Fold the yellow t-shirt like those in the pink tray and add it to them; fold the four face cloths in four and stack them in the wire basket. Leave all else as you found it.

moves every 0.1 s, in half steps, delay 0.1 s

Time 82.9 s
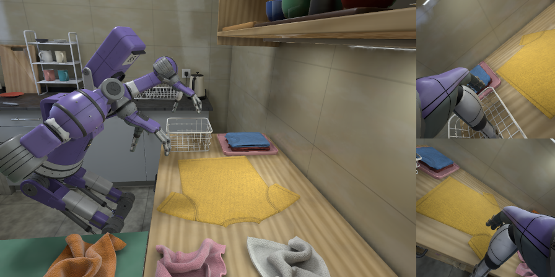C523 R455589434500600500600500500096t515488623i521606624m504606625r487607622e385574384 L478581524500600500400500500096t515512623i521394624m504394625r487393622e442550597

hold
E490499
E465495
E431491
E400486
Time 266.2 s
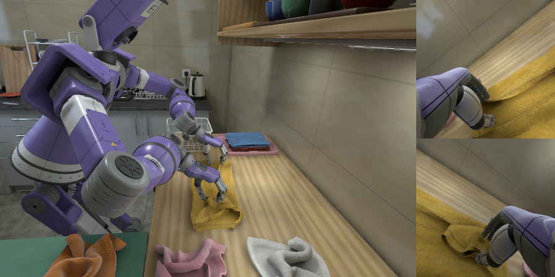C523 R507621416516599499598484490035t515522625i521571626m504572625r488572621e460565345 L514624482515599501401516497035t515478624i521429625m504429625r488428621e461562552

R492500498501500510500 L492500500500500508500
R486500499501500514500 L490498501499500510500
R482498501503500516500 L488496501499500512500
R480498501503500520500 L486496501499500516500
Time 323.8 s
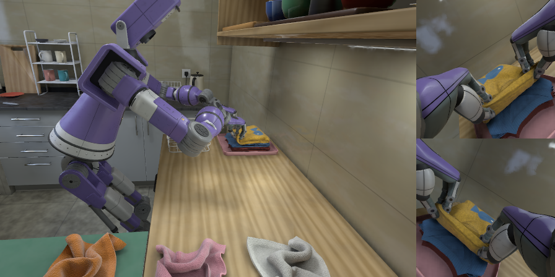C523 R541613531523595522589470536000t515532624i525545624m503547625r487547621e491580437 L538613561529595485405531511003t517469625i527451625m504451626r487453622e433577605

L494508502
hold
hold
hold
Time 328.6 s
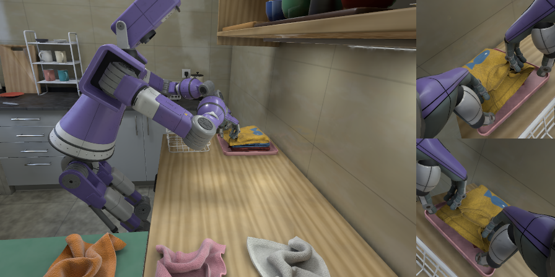C523 R527611529487599508592509537034t515522624i521571626m504572625r488572622e496575442 L523611560490599489401491511033t515477624i521429625m504429625r488430621e439570606

R486478499493500518500 L486478497503502518500
R490472499 L490470497501500512500
R494466500500500504500e512480503 L492466497
R494466500 L496464500e506480506
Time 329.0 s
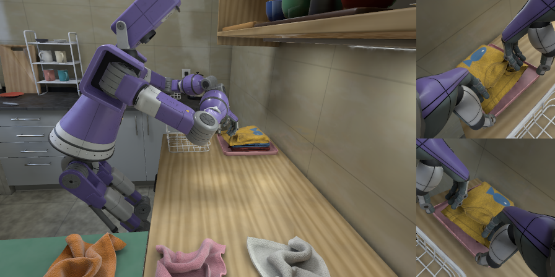C523 R524606529479598505591517537034t515522624i521571626m504572625r488572622e497573444 L520606559481598490402482511035t515478624i521428625m504428625r488428621e442568606

R498464500 L498466500
R500466498500500498500 L498466502500500496500
R500466496502500494500 L498464504498500494500
R501466492503500492500 L499464508499500492500
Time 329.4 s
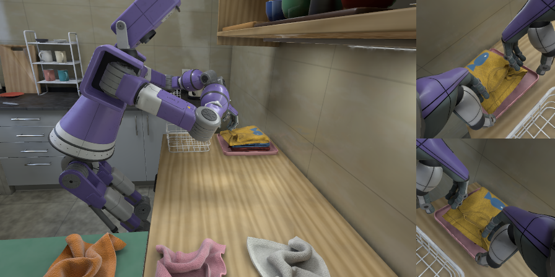C523 R524599528480598505591516537034t515522624i521571626m504572625r488572622e499569445 L519598559483598490402484511035t515478624i521428625m504428625r488428621e443565607

R503466490503500490500 L501468510499500492500
R505468486503500490500 L503468514499500490500
R507470484503500492500 L501470516499500490500
R507470482505500492500 L501470518499500492500
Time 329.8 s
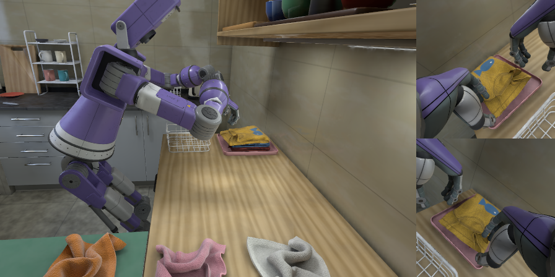C523 R525592526487599507592509537034t515522624i521571626m504572625r488572622e500567442 L520591562489599489401491511035t515478624i521428625m504428625r488428621e441562609

R507470482505500492500 L503472520499500492500
R509474483502500494500 L505474520501500492500
R509478483500500494500 L505478518500500494500
R509482485502500494500 L505482516500500496500
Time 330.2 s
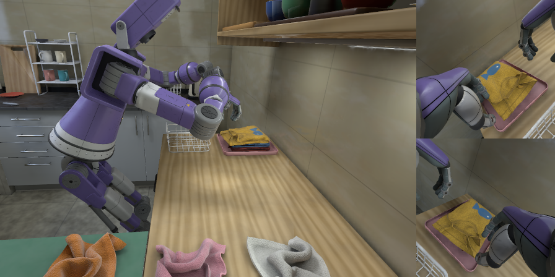C523 R527586522492599510593504538034t515522624i521571626m504572625r488572622e500565438 L521586566495599489401497512035t515478624i521428625m504428625r488428621e438560612

R509486487502500496500 L505486514498500496500
R507490490500500498500 L503490512498500496500
R504492494500500498500 L503492510
R502496496 L502496506500500498500
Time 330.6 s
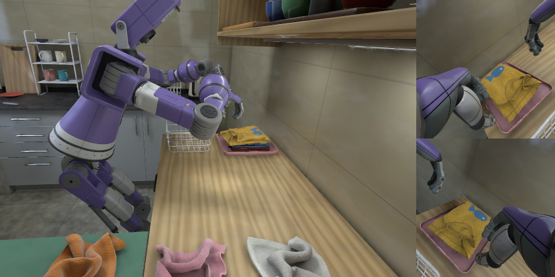C523 R528583520495599511593501538034t515522624i521571626m504572625r488572622e500563435 L522583569498599488401500512035t515478624i521428625m504428625r488428621e437559613

L500498500
hold
L500500500
Rt500502500i500497500m500497500r500496500 L502502500
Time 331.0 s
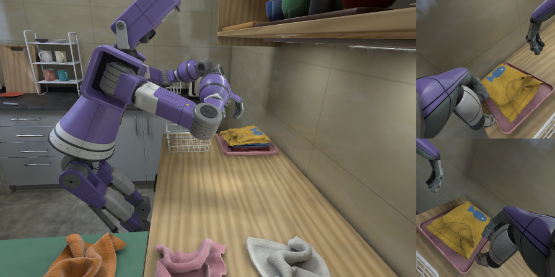C523 R529582519495599511593500538034t515522624i521571626m504572625r488572622e500563435 L522582569499599488401500512035t515478624i521428625m504428625r488428621e436559613

R508506505502500498500i500498500m500499500 L506506494
R515514509502502498500t500509499i500495499m500497499 L515514487500500498500
R525524514504502498500t500503500i500498500m500497500 L524524480498498496500
R533532518506504496500t500505499i500495499m500497499 L530532474498498494500
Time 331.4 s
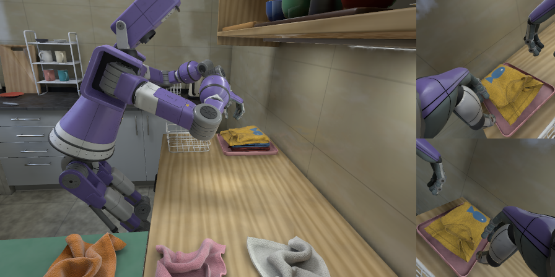C523 R531584521496599512593499537026t515528624i521567625m504569625r488568622e500564435 L524584567500599488401501511035t515478624i521428625m504428625r488428621e438560612

R535538519506504496500t500498500i500501500m500499500e495514508 L534540472499498492500
R533542518506506494500i500501500e496516506 L532546472499498492500
R531548516508506495500t500497501 L528550476497498492500
R525554514508506495500t500499501 L524554480497498490500
